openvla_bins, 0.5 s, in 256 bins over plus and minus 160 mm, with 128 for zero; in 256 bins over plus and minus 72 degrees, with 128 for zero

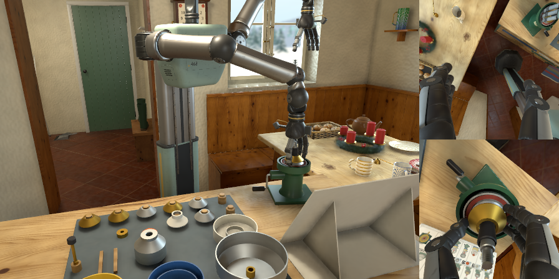R 331 69 1171, 4 95 30, 62 -26 74, 69, tips 0 -47 145, 23 33 147, 0 40 147, -23 33 147. L 449 -435 1421, 1 95 31, -77 21 -60, 126, tips 0 76 145, 23 -74 147, 0 -74 147, -23 -74 147. Base. Camera 607, -2 -95 -31

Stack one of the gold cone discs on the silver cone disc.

114 106 128 128 128 128 160 128 123 128 128 134 128 128 135 128 128 134 128 128 128 128 128 128 128 255 128 128 128 128 128 128 128 128 128 128 128 128 128 128 128
